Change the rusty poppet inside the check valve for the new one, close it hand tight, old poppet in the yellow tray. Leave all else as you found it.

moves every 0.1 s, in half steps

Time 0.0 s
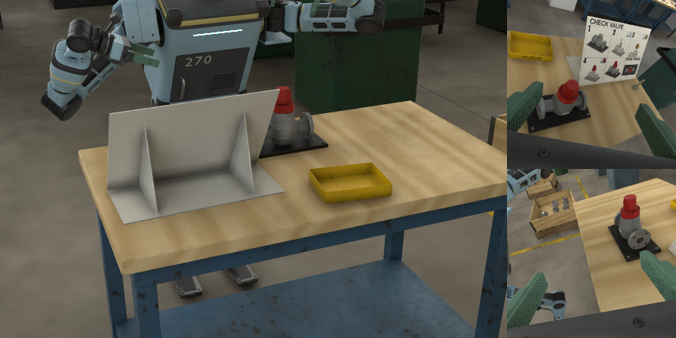C525 R430636737590536523524500403110e350676763 L528608764474547416404478517110e599629833

hold
B501501499
B502505495
B504511490
B506516486
B509520482
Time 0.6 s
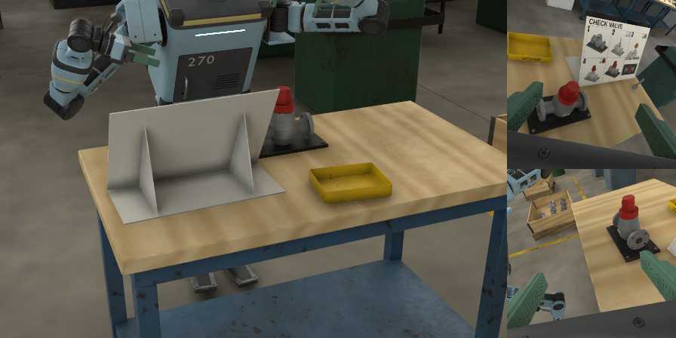C525 R431636738591536520522500402110e352676766 L530608762472547416405478520110e603629830

B511524478
B512528474
B513531472
B514534470
B515535468
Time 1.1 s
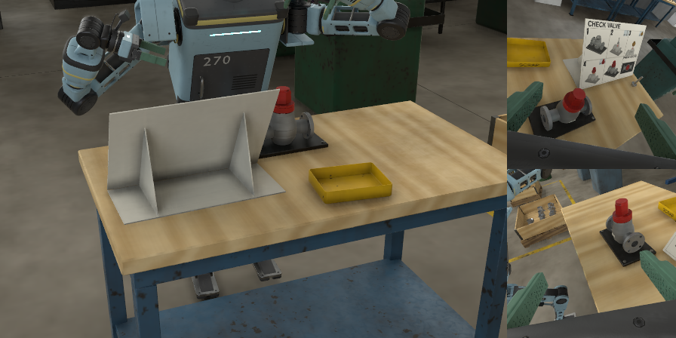C525 R437636741593536511512500401110e361676776 L538608754464547420407478529110e617629814

B516536467
B516536467
B515535468
B514533469
B514531471
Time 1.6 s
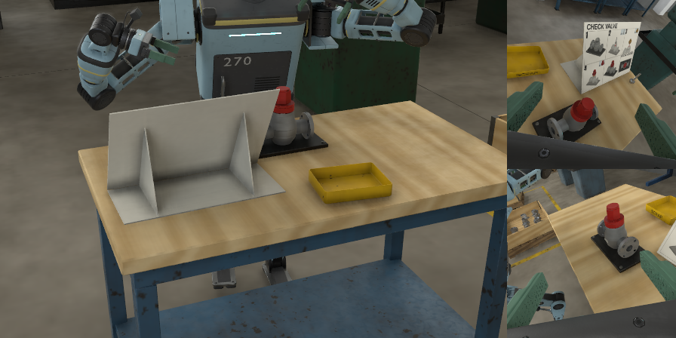C525 R445636742593536500500500400110e374676787 L547608744454547425411478540110e632629794

B513529474
B511525477
B509521481
B507517485
B505512489
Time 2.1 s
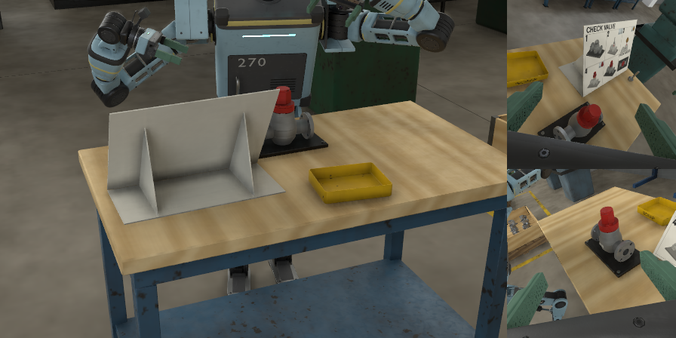C525 R450636743593536492492500400110e383676793 L551608736448547429415478548110e641629779

B502506494
hold
hold
hold
hold
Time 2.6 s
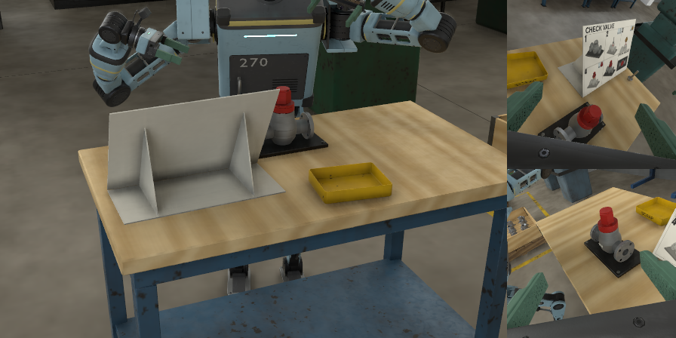C525 R450636743593536491491500400110e384676794 L551608735447547429415478549110e642629777

hold
hold
hold
R511502497509504505460 L506512493501500498500
R527506493522510510500 L513528485502500494500
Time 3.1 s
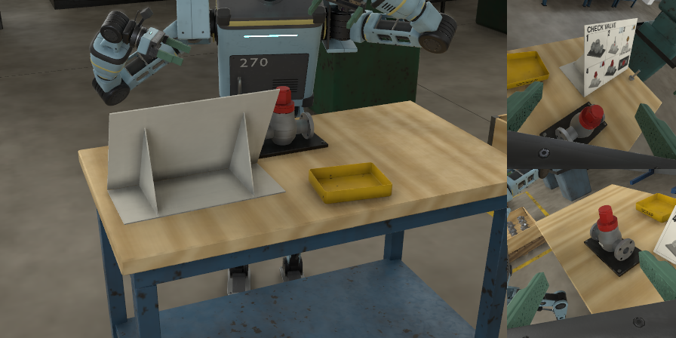C525 R452637743592539491488504401100e383675794 L552610734448548429415479548110e642630777

R549510487536518518500 L522550475503502490500
R563514482549526524500e485432456 L528566466502502486500
R568514480555532528500e504436433 L534574462502502484500
R570514480553536527500e520444420 L532572461504502487500
R570514480552540529500e537450411 L531572463504502487500
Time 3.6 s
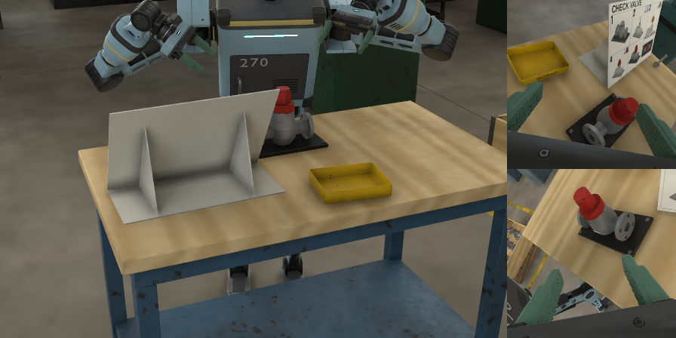C525 R470641738577563492458541419070e382659780 L560628724452556432414488550110e646638784

R576514480553546532500e560454398 L534580462504504485500
R583514478553554534500e580450392 L537584458505504483500
R586516476550560537500 L539586457505504483500
R586514476547564538500 L536578460504504485500
R588512477544568537500e608428420 L525556472503502490500
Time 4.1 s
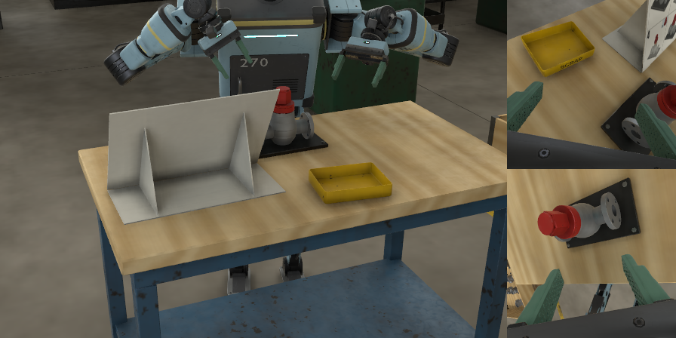C525 R492645731547588495413545478070e404645752 L569649713459565436415498553110e649646789

R587512479537572537500e600408439 L515534483502500494500
R587512479531574538500e602394454 L507514491
R585512478525574538500e609390468 L502504499501500498500
R581510479518572538500e616404480 Le502498501
R571508483514566533500e612418494
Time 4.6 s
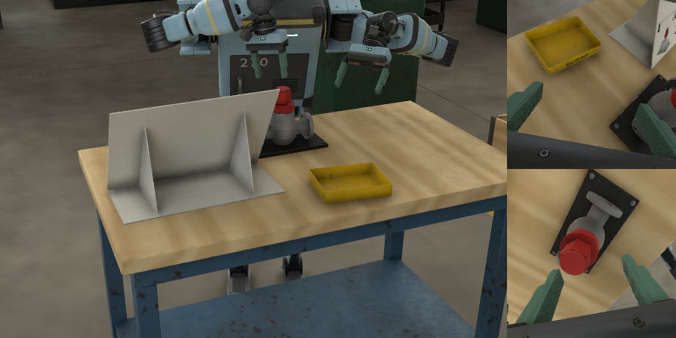C525 R515648725509600499413509549070e434618740 L570652712460566437415500553110e649646790

R553506488508548523500e584442503
R531502492503528513500e552460506
R513502497500514506500
L498500499
hold
hold
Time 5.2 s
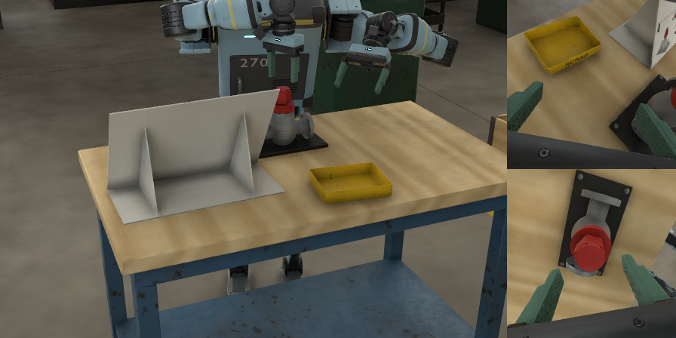C525 R521649723500600500424500565070e447609741 L570652712460566437415500553110e649647790

R501510498500498500490
R501520498
R501536498501498498500
R501548498501496498500
R499552498
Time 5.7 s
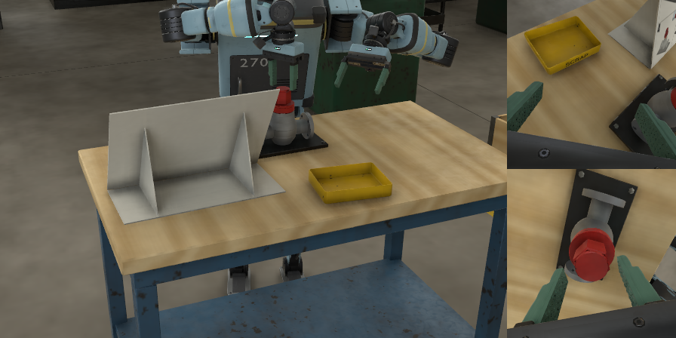C525 R521656723500600500423500564060e446613740 L570652712460566437415500553110e649647790

R500546500
R500534500
R500520500
R500508500
R500502500
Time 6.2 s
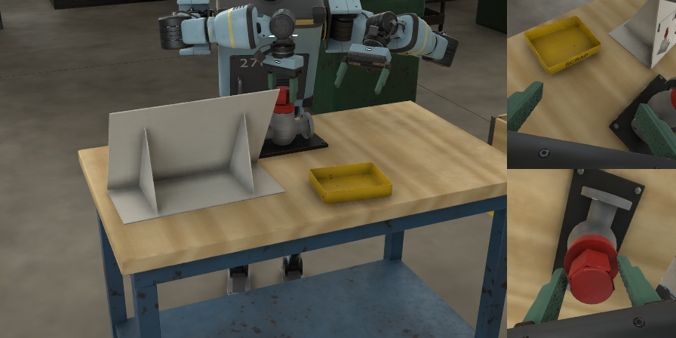C525 R521664723500600500422500563060e445617739 L570652712460566437415500553110e649647790

R500500500500500500460
R500500500500500500460
R500500500500500500460
R500500500500500500460
R500500500500500500490
R500500500500500500490
R500500500500500500490
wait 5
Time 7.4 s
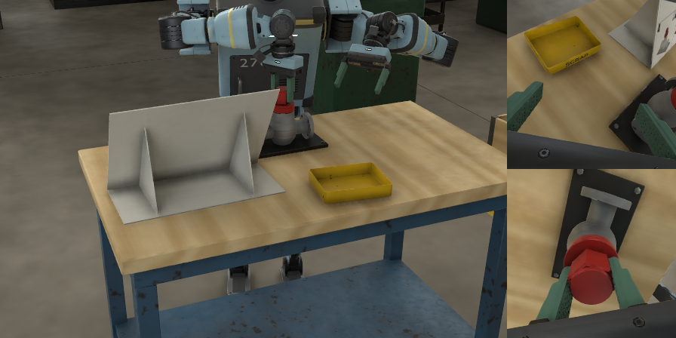C525 R521664723500600500422500563041e445617739 L570652712460566437415500553110e649647790

R501500498500454500500
R501500498500408500500
R501500498500392500500
R501500498498390499500
R501500498498390499500
